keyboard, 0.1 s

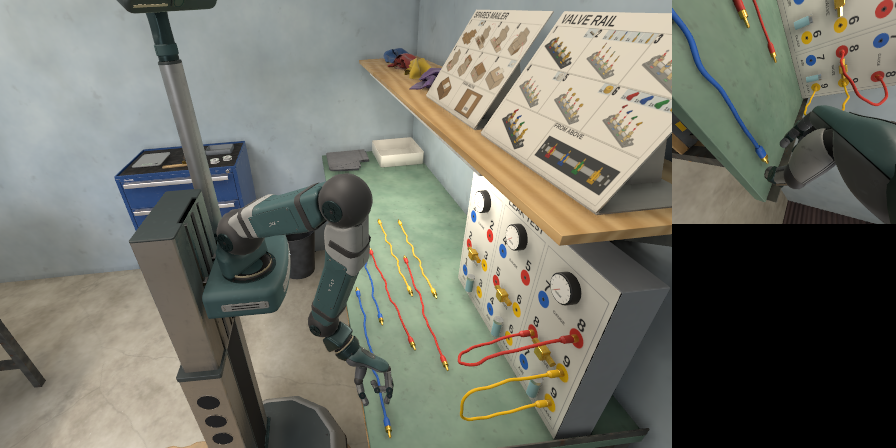R 51 840 544, 3 85 -52, 100 -1 5, 22, tips 15 21 124, 15 73 125, 7 44 74. Base. Camera 909, -3 52 86, 100 6 0

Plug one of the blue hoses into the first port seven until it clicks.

> a1 f3
